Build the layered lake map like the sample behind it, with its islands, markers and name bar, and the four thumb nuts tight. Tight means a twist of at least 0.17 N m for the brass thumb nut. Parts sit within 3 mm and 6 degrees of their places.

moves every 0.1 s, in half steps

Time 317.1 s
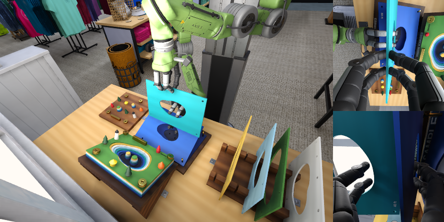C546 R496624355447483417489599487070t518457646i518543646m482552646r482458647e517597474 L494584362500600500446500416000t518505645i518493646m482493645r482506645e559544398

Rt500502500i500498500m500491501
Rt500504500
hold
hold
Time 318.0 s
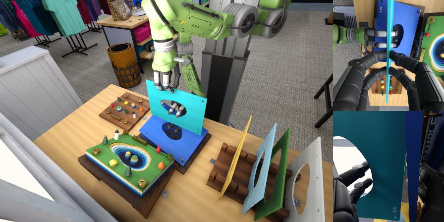C546 R496624355447483417489599487066t518459647i518541647m482545646r482459646e517597474 L494584362500600500446500416000t518506645i518493646m482493645r482506646e559544398

Rm500501500
Rm500501500
Rm500501500
R503498503501500497500m500501500
R505498506503500497500
R509498511506500493500m500501500
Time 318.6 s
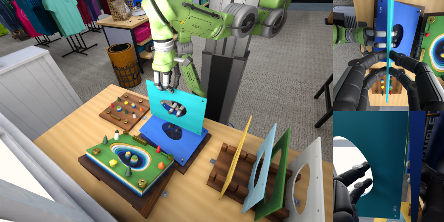C546 R497624356446485417491599488066t518459647i518541647m482547646r482459646e517597475 L494584362500600500446500416000t518506645i518493646m482493645r482506646e559544398

R511498515508500492500
R510498513508500492500
hold
R503498503
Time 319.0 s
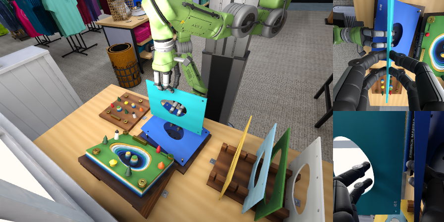C546 R498625358446491416495600493066t518459647i518541646m482548646r482459646e516597478 L494584362500600500446500416000t518506645i518493646m482493645r482506646e559544398

hold
Rt500506500i500494500r500506500
Rt500511500i500489500r500511500
Rt500511500i500497500r500512500
Rt500504499i500493499m500489500r500507499
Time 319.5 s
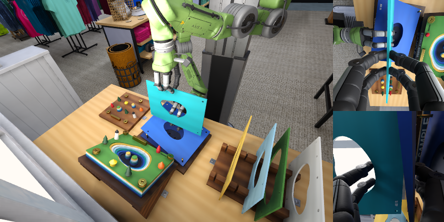C546 R498624358446491416495600492054t518466647i518537647m482548646r482466647e516597478 L494585362500600500446500416000t518506645i518493646m482493645r482506646e559544398

R502500504502500499500t500511497i500480496m500475498r500518496
Rt500519494i500467490m500464493r500529491
Rt500520494i500468490m500474494r500530490
R503500501t500520494m500481496
hold
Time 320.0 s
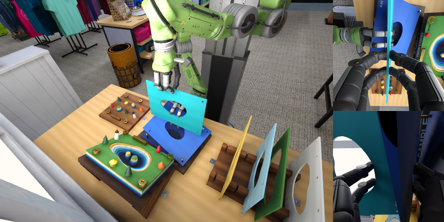C546 R498624358446492416496600493050t518467646i518533646m482534646r482467646e516597479 L494585362500600500446500416000t518506645i518493646m482493645r482506646e559544398

hold
Lt500479488i500537473m500534476r500469481
Lt500492497i500514493m500513494r500488495
Lt500501500i500499500m500499500r500500501
Lr500501500
Lt500501499i500499499m500499499r500501499
